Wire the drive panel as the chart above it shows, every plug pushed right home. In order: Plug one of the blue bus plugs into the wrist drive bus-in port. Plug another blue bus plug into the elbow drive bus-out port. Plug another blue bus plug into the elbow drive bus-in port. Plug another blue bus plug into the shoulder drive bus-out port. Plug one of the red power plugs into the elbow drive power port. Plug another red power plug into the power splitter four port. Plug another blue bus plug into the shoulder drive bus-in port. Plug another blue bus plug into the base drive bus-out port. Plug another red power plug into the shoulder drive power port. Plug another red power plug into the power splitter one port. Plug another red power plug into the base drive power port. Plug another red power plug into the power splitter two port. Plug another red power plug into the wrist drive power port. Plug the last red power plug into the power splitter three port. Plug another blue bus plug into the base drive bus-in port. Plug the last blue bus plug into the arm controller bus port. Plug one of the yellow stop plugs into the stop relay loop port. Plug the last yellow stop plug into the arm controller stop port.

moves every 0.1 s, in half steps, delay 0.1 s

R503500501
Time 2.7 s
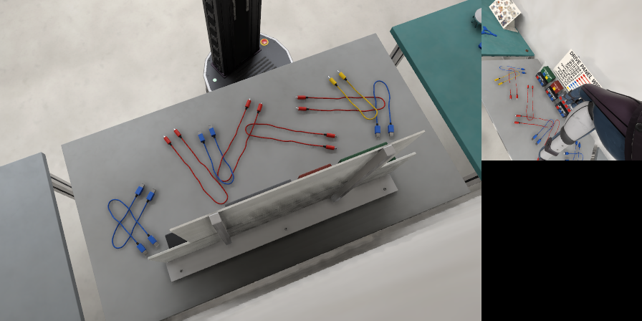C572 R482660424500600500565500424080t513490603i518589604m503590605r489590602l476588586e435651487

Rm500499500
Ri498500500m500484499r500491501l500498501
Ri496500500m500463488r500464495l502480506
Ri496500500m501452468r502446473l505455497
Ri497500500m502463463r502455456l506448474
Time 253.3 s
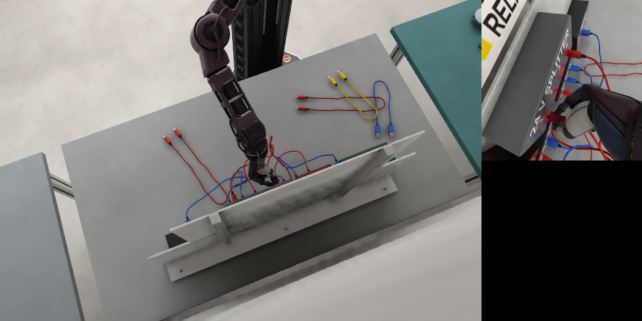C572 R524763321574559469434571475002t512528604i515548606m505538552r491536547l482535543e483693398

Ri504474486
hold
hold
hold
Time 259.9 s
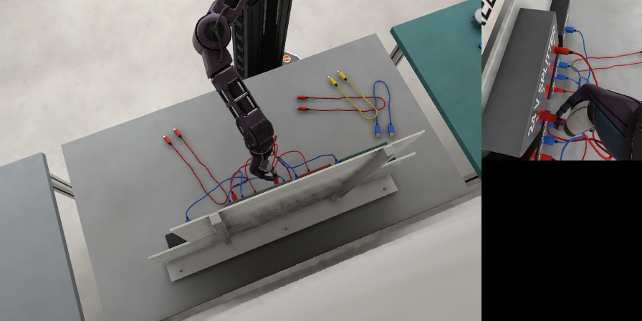C572 R524763325568566467429570493000t511532604i514548605m505537557r491534551l482533547e483692397

Rt503507497i500495498r500500499
Ri501494498
Rt502509497i501493498m500500499l501501499
R503498501t502505499i501496499
Rt500500501i499500500m500500501r500500501l500500501
Rt501497501i500502500m500500501l500499501
R503498501t500495500i499504500
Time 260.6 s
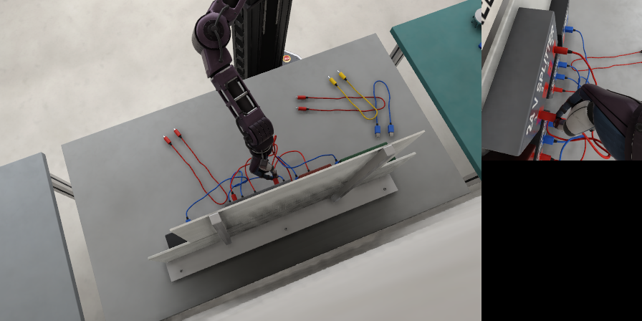C572 R523763325568566467429570493000t510531604i513548605m505537558r492534551l482533547e483692397

Rt501488500i499511500m500500501r500500501l500500501
Rt502478499i500522499m500500502r500500502l500500501
Rt502483500i500516500m500499503
Rt501490500i500509500r500500502l500500501
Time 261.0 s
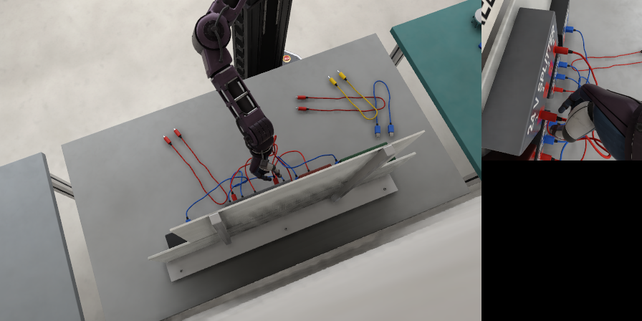C572 R524763324568566467429570493025t512513604i513566605m505536559r492534553l482533548e483692397

Rt500498500m500500503r500500502l500500501
Rl501500501
R496492513l501500501
R486482534
R466474558501498502500l500500501
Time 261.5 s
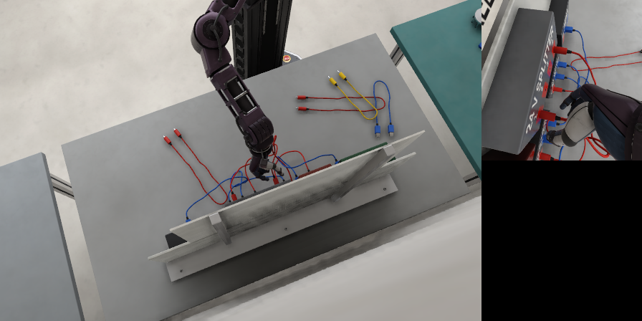C572 R523761327568566467429570493028t512511604i513567605m505536562r492534555l482533549e480690399

R444472576505492504500
R425476581512486510500
R410486579519480515500
R405498573522476518500
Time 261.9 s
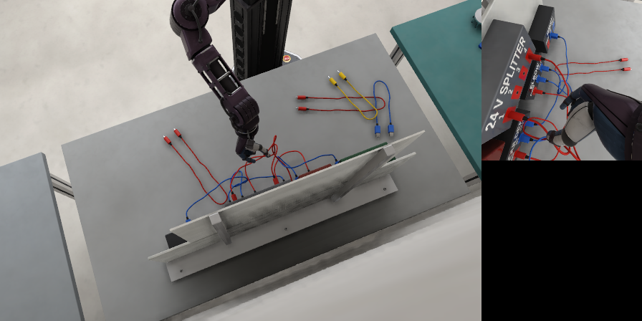C572 R509757342566572477425566491028t512511604i513567605m505536562r492534555l482533550e468683409

R400506569523472519500
R398510563524472521500
R398512559523472522500e476484528
R397514557523474522500e480490526
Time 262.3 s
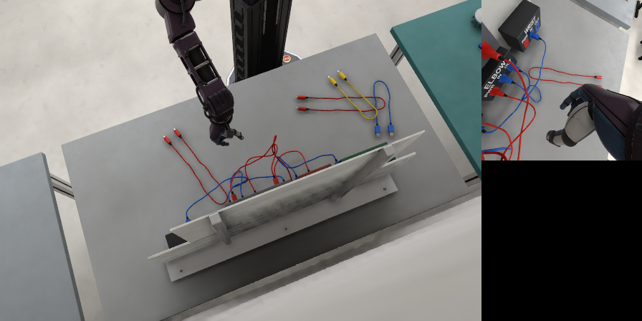C572 R491759354559581497420558487028t512511604i513567605m505536562r492534555l482533550e463679414

R396518555521474523500
R398520554521472523500
R397522553519472524500
R396522551518472527500
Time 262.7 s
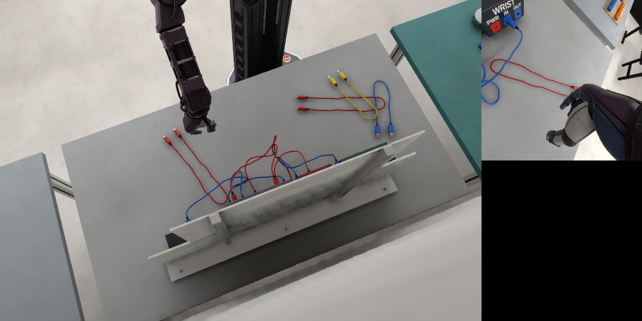C572 R467763367542588521414547478028t512511604i513567605m505536562r492534555l482533550e459676420

R398524550518472527500
R398524547517470529500
R398526547518470531500
R398526547517468534500
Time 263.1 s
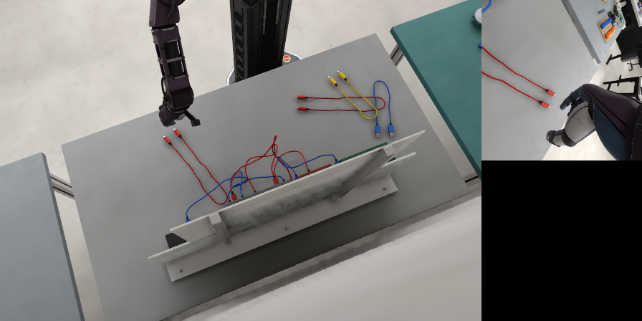C572 R446769377519590539412534465028t512511604i513567605m505536562r492534555l482533550e459675420

R398528547518464536500
R403528547518460540500
R410528544518458545500
R428524535515458546500
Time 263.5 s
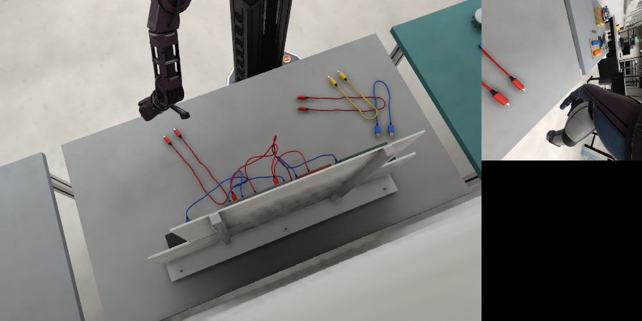C572 R425774387484585551417517446028t512511604i513567605m505536562r492534555l482533550e461678417

R452518525512462541500
R476512514508468534500
R493506508506474529500
R502502504504482521500
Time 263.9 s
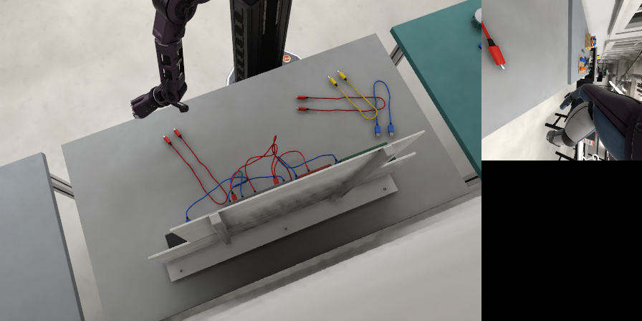C572 R416777391453573549429503429028t512511604i513567605m505536562r492534555l482533550e463682414

hold
hold
hold
B500502503
B501508511
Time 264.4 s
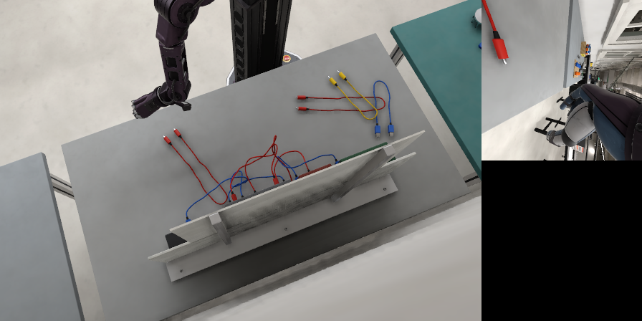C572 R416777391448571548432500427028t512511604i513567605m505536562r492534555l482533550e464683414

B501517523
B502527536
B502535548
B502542557
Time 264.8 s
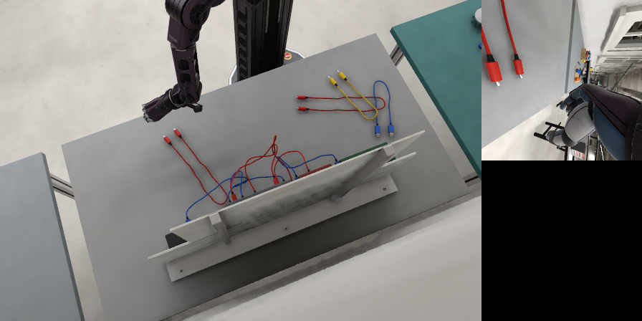C572 R429777387446571545437501422028t512511604i513567605m505536562r492534555l482533550e474682413

B501548565
B501552571
B501555576
B502556577
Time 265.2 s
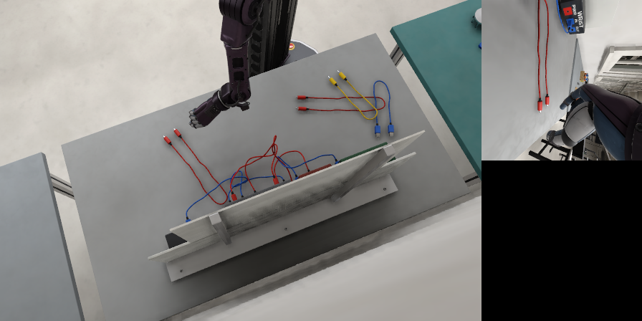C572 R475777381437571532455501411028t512511604i513567605m505536562r492534555l482533550e518683417

B502556576
B501554574
B501551570
B501546564
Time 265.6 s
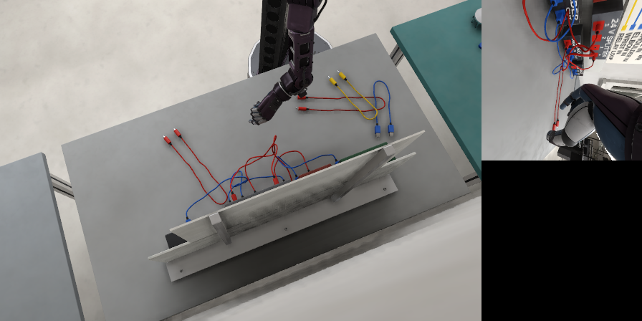C572 R522777385431571517477500403028t512511604i513567605m505536562r492534555l482533550e555683430

B501540554
B502533545
B502524533
B501515521
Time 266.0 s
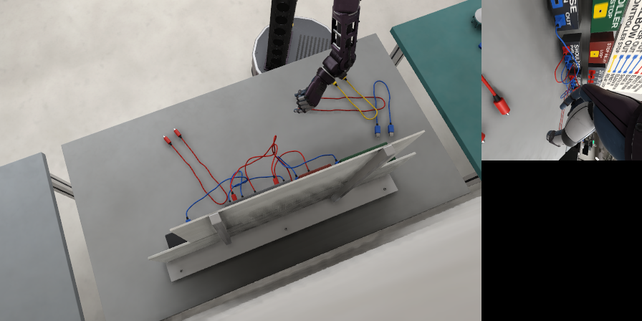C572 R553777394430571506492500400028t512511604i513567605m505536562r492534555l482533550e576683442

hold
hold
hold
hold
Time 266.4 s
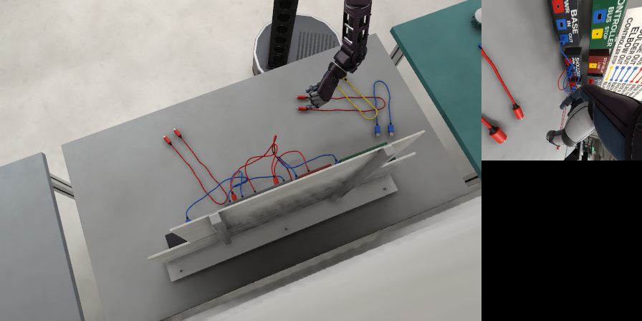C572 R557777395429571504494501400028t512511604i513567605m505536562r492534555l482533550e578683443

hold
R502522513
R499552516
R500570513498500501500
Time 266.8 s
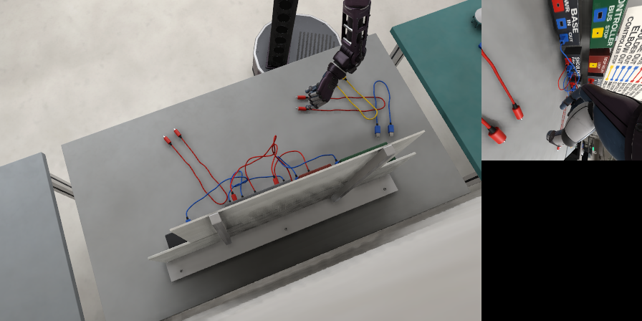C572 R557780397430571504494500400028t512511604i513567605m505536562r492534555l482533550e581687443

R501562506
R502538504
R502514504
hold
